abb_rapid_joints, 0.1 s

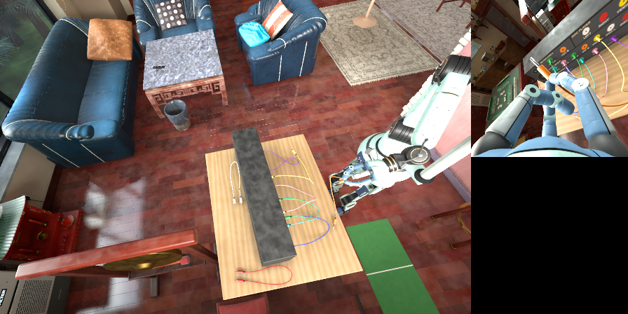R joints -43 -7 125 -93 43 -88, 469 203 409, 91 -5 -41, -40 -32 -86, 14, tips 0 28 102, 7 4 146, -7 5 146. Torso joints 304. Base. Camera 932 465 1254, -4 -51 -86, -97 24 -9
MoveAbsJ [-42.7,-6.7,125.2,-93.1,42.6,-87.7], vmax, fine, tool0;
g_MoveTo 13.5;
Set_thumb [0.0,28.3,101.8];
Set_index [6.7,4.2,145.8];
Set_middle [-6.7,4.6,145.9];
Set_torso [304.4];
Set_base [0.0,0.0,0.0];

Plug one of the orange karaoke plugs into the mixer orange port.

MoveAbsJ [-38.5,-5.7,126.6,-88.7,39.9,-91.4], vmax, fine, tool0;
g_MoveTo 17.7;
Set_thumb [0.0,28.2,101.9];
Set_index [-11.0,2.6,135.8];
Set_middle [11.0,3.2,136.1];
Set_base [0.1,-0.1,0.0];
